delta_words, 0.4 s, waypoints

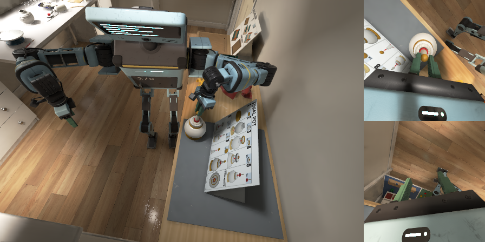R -484 665 476, 0 100 -1, -50 0 87, 66. L 114 649 531, -16 98 -6, -38 -1 93, 19. Base. Camera 853, 4 81 59, 100 -5 0

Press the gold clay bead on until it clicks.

L down 4 close 7 B500500500
